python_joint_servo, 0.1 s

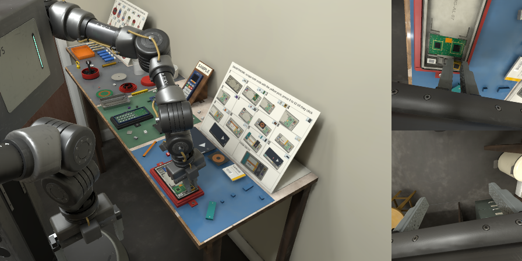R joints 110 51 -122 131 -70 -1 -147, 400 -330 178, 0 0 -100, 73 68 0, 110. L joints 83 -9 -115 62 -70 -6 114, 564 12 37, 15 12 -98, 75 63 19, 14. Torso joints 788. Base. Camera 666 -714 797, -10 80 -60, 99 12 0
right.servo_j([1.916, 0.882, -2.121, 2.281, -1.216, -0.011, -2.560])
right.gripper.move(0.110)
left.servo_j([1.444, -0.161, -2.008, 1.084, -1.221, -0.098, 1.993])
left.gripper.move(0.014)
torso.move(0.788)
base.move(0.000, 0.000, 0.000)

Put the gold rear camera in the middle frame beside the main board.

left.servo_j([1.437, -0.161, -2.012, 1.080, -1.215, -0.102, 1.990])
left.gripper.move(0.011)
